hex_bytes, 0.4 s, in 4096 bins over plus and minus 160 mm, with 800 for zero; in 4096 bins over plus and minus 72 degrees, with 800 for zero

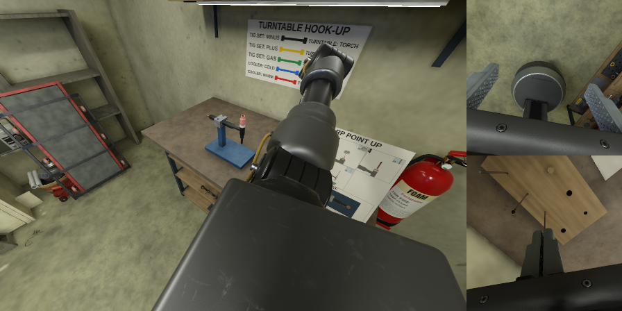R 373 447 742, 0 100 0, -91 0 -40, 1. L -562 340 74, 0 100 0, 41 0 91, 110. Base. Head -66 43. Camera 1444, 0 68 73, 100 0 0

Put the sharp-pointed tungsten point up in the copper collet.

81A83D62A800800800FFF800800800800800800000800800800800800
